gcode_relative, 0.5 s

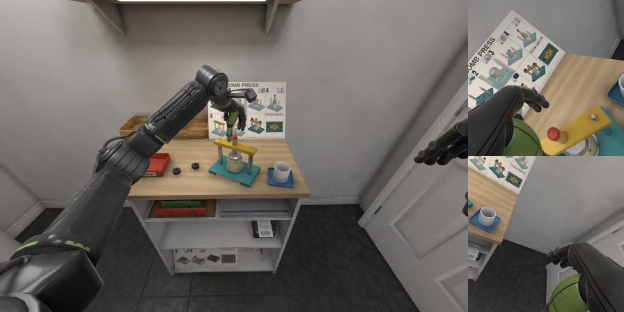R 390 -233 303, 0 0 -100, 100 0 0, 96, tips 15 -12 123, 21 106 124, 4 106 125, -13 107 122, -28 104 102. L 628 188 191, 0 0 -100, -99 17 0, 78, tips 15 -2 124, 24 -93 125, 6 -96 125, -10 -40 66, -21 -39 59. Camera 106 26 494, 76 24 -60, 30 -95 0

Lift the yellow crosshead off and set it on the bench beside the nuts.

T1 G91 G1 X-0.1 Y0.3 Z0.1
T2 G91 G1 X0.1 Y0.8 Z-45.3 A0.0 B0.0 C0.0 S52.9
T2 M100 (thumb) 0.1 -8.5 0.2
T2 M100 (index) -0.1 10.7 0.4
T2 M100 (middle) -0.1 9.4 0.0
